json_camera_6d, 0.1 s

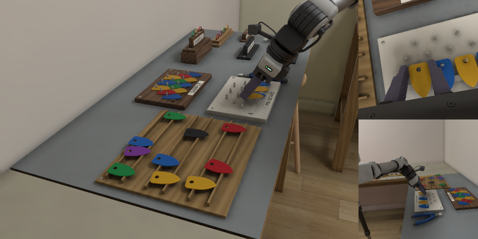R 175 -74 877, -46 64 62, 40 -47 78, 34. Camera 1230, -4 -86 -50
{"arm": {"position": [0.175, -0.074, 0.877], "rotation": [-0.791, -0.611, 0.037, 0.402, -0.472, 0.785], "gripper": 0.034}}

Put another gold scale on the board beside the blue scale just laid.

{"arm": {"position": [0.177, -0.067, 0.881], "rotation": [-0.791, -0.611, 0.038, 0.402, -0.472, 0.785], "gripper": 0.030}}
